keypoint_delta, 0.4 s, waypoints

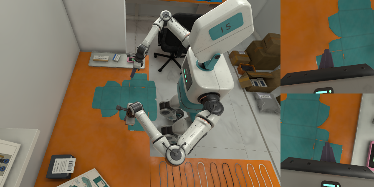R -14 990 806, -26 95 -14, 0 15 99, 0. L -45 988 418, -23 96 15, 3 -15 99, 0. Base. Camera 1793, 5 84 54, 100 -5 0

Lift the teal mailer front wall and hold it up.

R550506511500458406499496454 L498499458513471573512487569 B500500500
